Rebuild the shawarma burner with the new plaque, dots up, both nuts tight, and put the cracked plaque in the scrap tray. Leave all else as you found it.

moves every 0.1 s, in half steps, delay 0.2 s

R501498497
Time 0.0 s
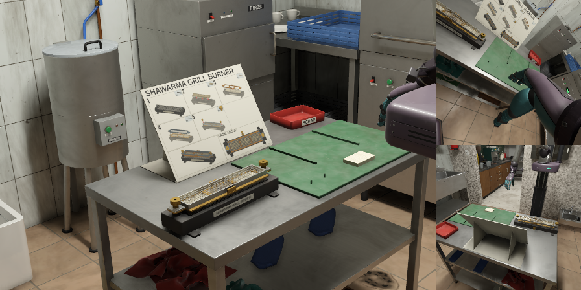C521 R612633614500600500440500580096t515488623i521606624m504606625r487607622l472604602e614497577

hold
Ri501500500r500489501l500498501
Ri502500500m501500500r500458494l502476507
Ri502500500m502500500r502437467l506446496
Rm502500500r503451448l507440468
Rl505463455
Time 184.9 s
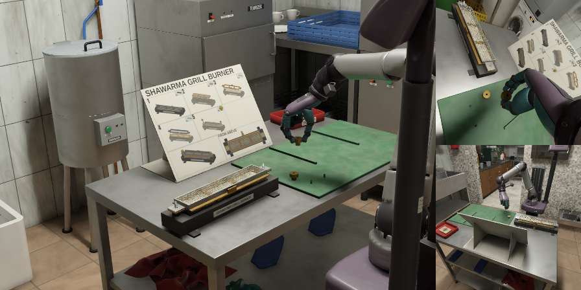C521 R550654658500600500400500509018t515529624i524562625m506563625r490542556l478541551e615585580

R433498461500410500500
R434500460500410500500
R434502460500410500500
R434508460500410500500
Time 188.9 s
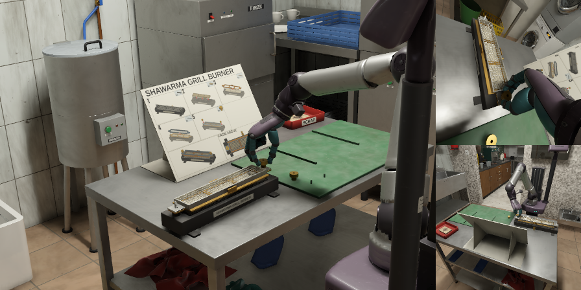C521 R525665644501600499400501504018t514529624i524562625m506563625r490543556l478541551e609587587

R504498499503608501500
R504498499503596501500
R502498499503590501500
R502498499503588501500
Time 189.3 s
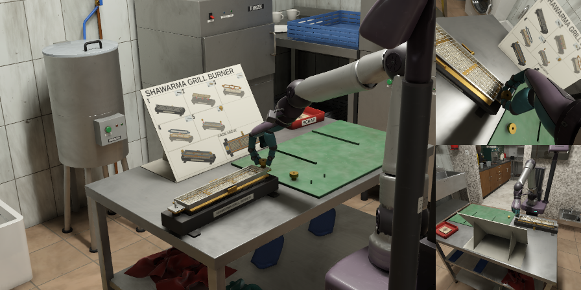C521 R525665644501600499424501565018t515530624i524563625m506563625r490543556l478541551e599579567

R502498499503588501500e467498478
R502498499502592499500
R502498499502602499500i498492497
R502498499502612499500e447508524
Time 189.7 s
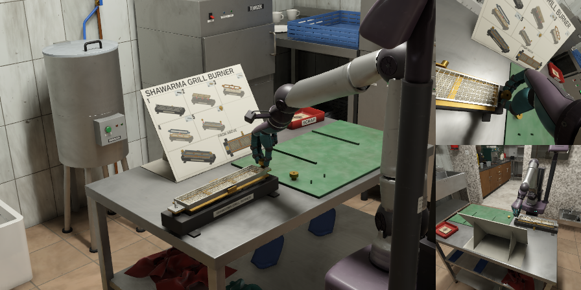C521 R525665644500600499461501592018t515530624i524563625m506564625r490543556l478541551e594578560

R503498501502626499500
R502498499503638497500
R502498499503646497500
R502498499503650497500
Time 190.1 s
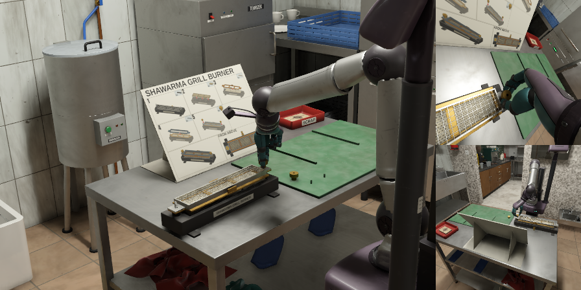C521 R525665644499600499520502598018t516530624i523563625m506564625r490543556l478541551e586579563

R502498499501650497500
R501498497499646498500
R501498497499614498500
R501498497499578498500t501510497i499494498m500495498
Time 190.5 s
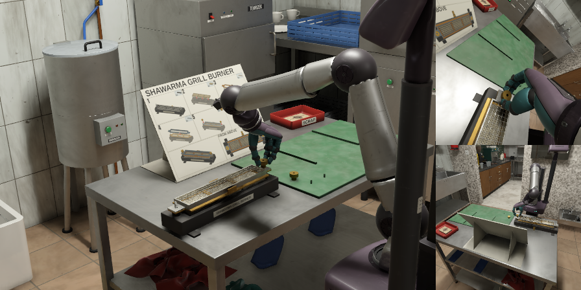C521 R525665644499600500583501555018t515530624i523563625m506563625r490543556l478541551e572584573

R501498497499548498500t500503499i500498499m500498499
R501498497499532498500t500499500i500501500m500501500
R501498497499520498500t500497500i500503500m500503500
R502498499500512500500t500495500i500505500m500505500
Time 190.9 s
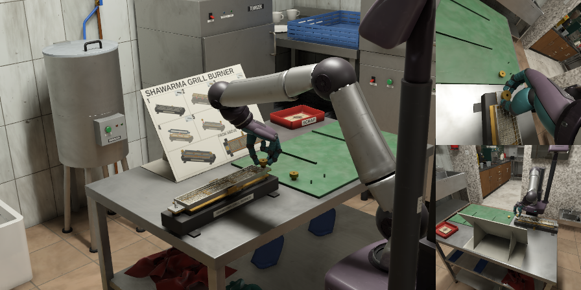C521 R525665644500600501599500514020t515529624i523563625m506564625r490543556l478541551e562590580

hold
Rt500498500m500504500
Rm500502500r500500503l500499501
Ri500501500r500499504l501498505
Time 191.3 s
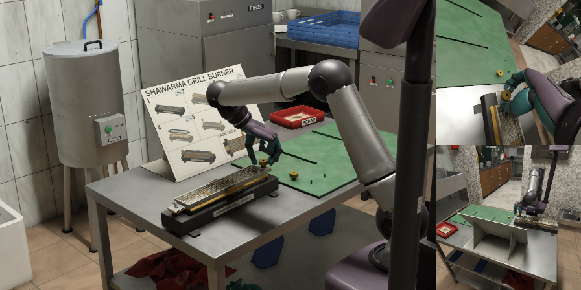C521 R525665644500600500600500507029t515524624i524568625m506569625r490543556l478541551e561592582

Rr501496505l500499504
Rr500498505l501499506
R504500499r500500504
Rr500501503l501499504
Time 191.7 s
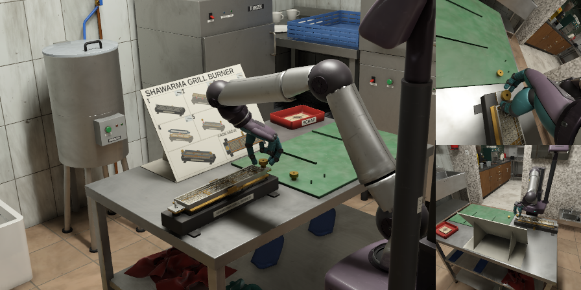C521 R525665644500600500600500507031t515524624i524569625m506570625r490540561l478540555e561592582

Rr500500502l500500502
hold
Rr500500501
Rr500500501
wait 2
R503498501498476501500
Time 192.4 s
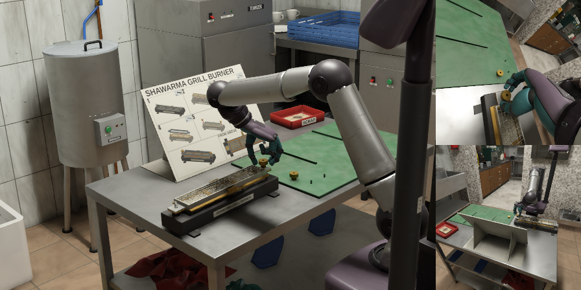C521 R525665644500600500600500507031t515524624i524569625m506570625r490540566l479539560e561592582

R503498501498432501500e540470470
R504498501500388500500
R504496499500360500500
R503496497502348499500
R501496497502344499500
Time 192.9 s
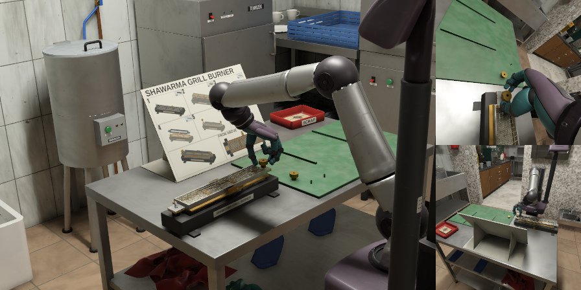C521 R525665645500600499595500532031t515524624i524569625m506570625r490540566l479539560e565588578

R501498497502348499500
R501498497503356501500
R503498497501366502500
R501496497501380502500
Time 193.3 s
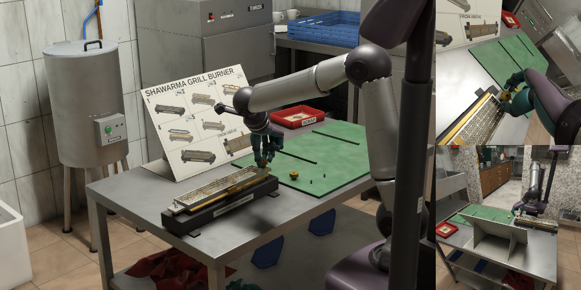C521 R525665644500600499542501591031t515524624i524569625m506570625r490540566l479539560e580580567

R504496499503392501500e549494478
R503496501503402503500
R503496503503406503500e543500514
R503496503503410503500
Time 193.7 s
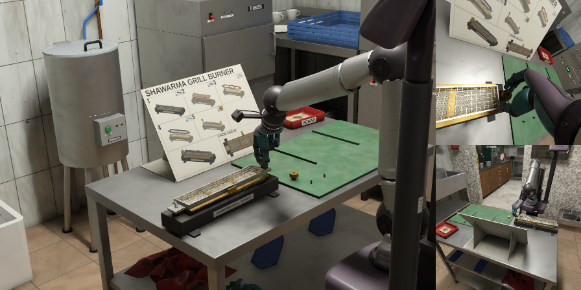C521 R525665644501600498476502597031t515524624i524569625m506570625r490540566l479539560e590578560

R503496503501410504500
R501496504501406504500
R501496502499392504500
R499494503499378504500
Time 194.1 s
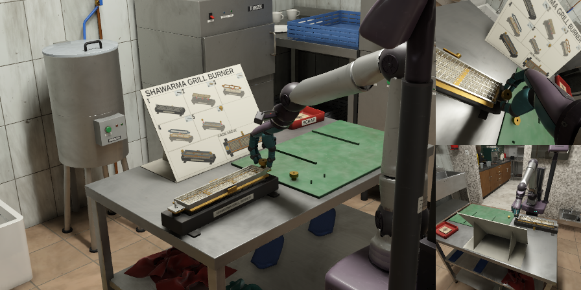C521 R525665644502600499434502575031t515524624i524569625m506570625r490540566l479539560e596578562

R501494502499362504500
R500494500499352504500i501502501
R503496501499346504500i500501501
R504498501499344503500t500504500i500496500m500495500
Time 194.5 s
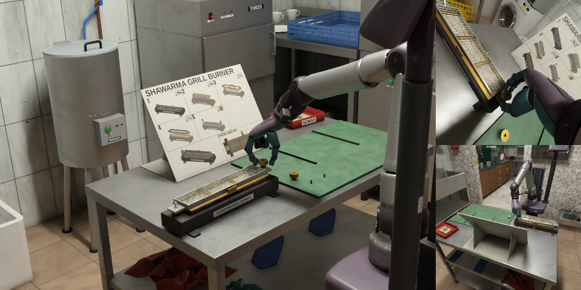C521 R525665644502600500403502524031t515524624i523569625m506570625r490540566l479539560e603582577

R504500501498342501500i500494500
R504500501498348501500t500504500i500494500m500495500
R503502501497386499500t500499500i500495500m500495500
R503502501499430498500i500494500m500495500
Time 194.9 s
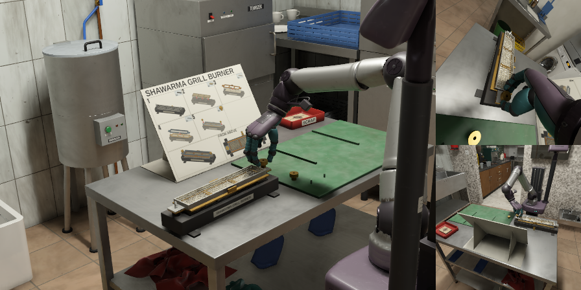C521 R525664644500600501417500445025t515527624i524567625m506566626r490540566l479539560e607595601

Ri500499500m500494500
R504502501499494498500t500505499i499497499m500498499r500500499
R503500501499538498500t501511498i499495498m500496497r500500497l500500498
R503500501499584498500t501515496i499493497m500494496l501500497
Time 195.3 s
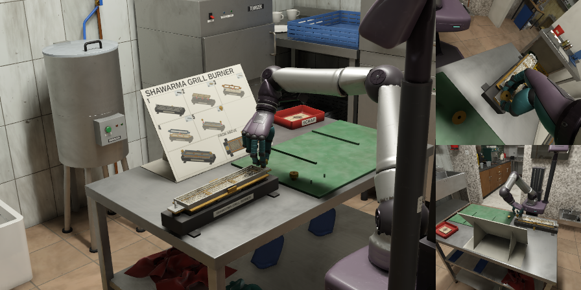C521 R525665644499600500453500412022t515526624i524563626m506562626r490540566l479539560e600604612

R502500499500622500500t501513497r500500497
R504500499500642500500t501512497i499493498r500500497l501501497
R504500499500650500500r500500497
R504500499500654500500t502512497r500500497l500500498
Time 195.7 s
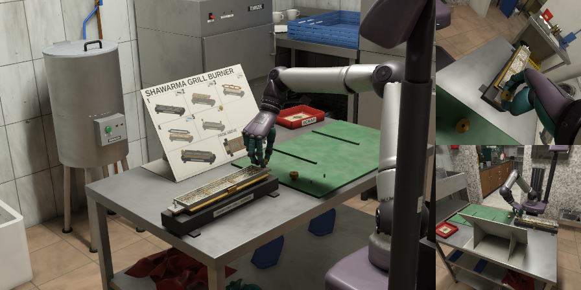C521 R525665644500600500429500430018t515529624i524562625m506562625r490540563l479539557e604599606

R504500499500654500500t503512497r500500497l500500498
R504500501501654502500
R504500501503638501500r500501498l500501498
R504500499503620501500
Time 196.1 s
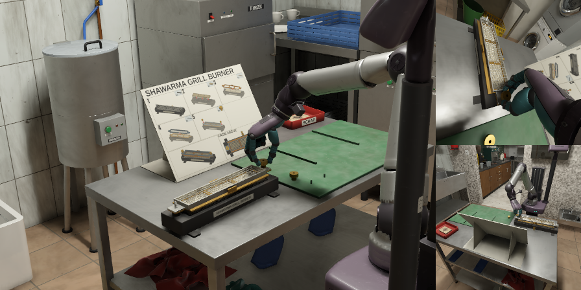C521 R525665644501600500400501501018t514529624i524561625m506562625r490540559l479540554e606585584

R504498499503604501500
R504498499503596501500t503512497r499501498l500501499
R504498499503592501500
R503498497503590501500e467496467
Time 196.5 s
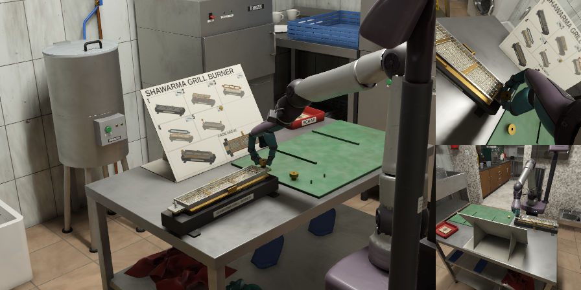C521 R525665644501600499423502563018t515529624i524562625m506562625r490541558l479541552e597578565

R503498497503592501500
R502498499503600501500
R502498499503608501500
R502498499504620501500i498491497r500501500e440512533
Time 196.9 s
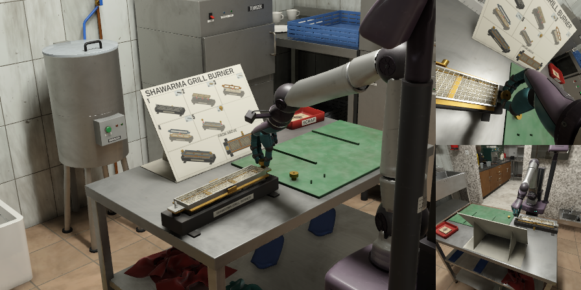C521 R525665644501600499460502592018t515530624i524563625m506563625r490542556l478542551e592578560

R502498499504634499500
R503498501504644499500
R502498499504650499500
R502498499504652499500
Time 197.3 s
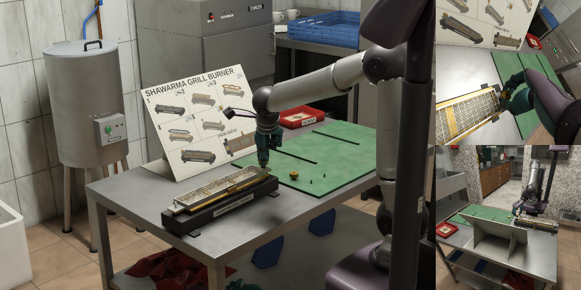C521 R525665644500600499519502598018t516530624i524563625m506563625r490542556l478542551e585579563

R502498499501654497500i498493498m500495499
R501498497501634497500
R501498497501598497500
R501498497501562497500t501506499i500496499m500497499
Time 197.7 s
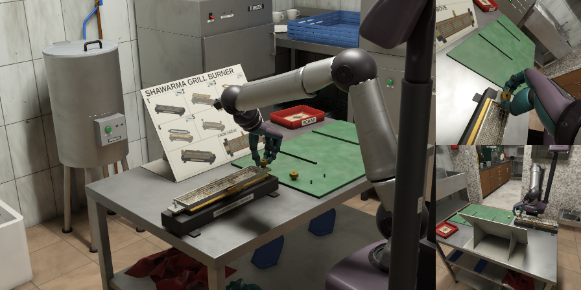C521 R525665644499600500583501556018t515529624i524562625m506562625r490543556l478542551e569585574

R502498499500540500500t500499500i500499500m500500499
R502500499500528500500t500498500i500502500m500502500
Rt500496500i500504500m500504500
Rt500495500i500507500m500506500r500499502l500499501
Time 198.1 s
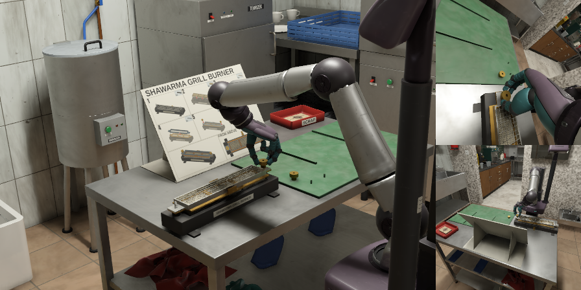C521 R525665644500600500599500515020t515528624i524563626m506563625r490543556l478542551e561591580

Rt500497500r500499504l500498504
Rt500499500i500503500l500499503
Rr500499506l501499506
Rl501499504
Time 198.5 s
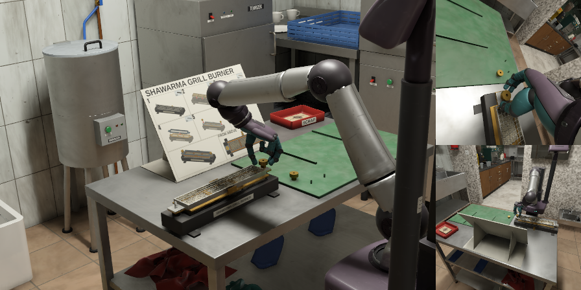C521 R525665644500600500600500507031t515523624i524569626m506569625r490542558l478540553e560592581

R504498501500476500500r500499505l501499504
R504498501500432500500r500500502
R504496499500388500500
R502496499500360500500r500500501
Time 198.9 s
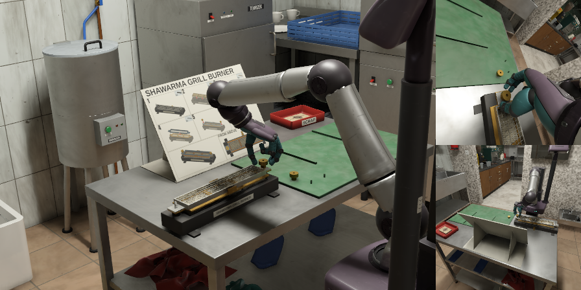C521 R525665644500600500600500509031t515523624i524570626m506570625r490540565l479539559e560591581

R502496499500348500500
R502498499500344500500
R501498497500348500500
R502498495503356501500
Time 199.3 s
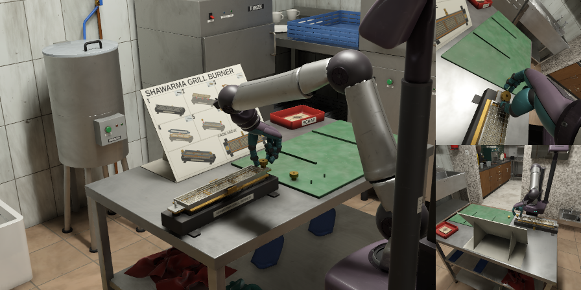C521 R525665645500600499575501566031t515523624i524570626m506570625r490540566l479539560e571584572

R501498496503366501500
R503496497503380501500
R502496499503394501500e552494479
R503496501503404503500
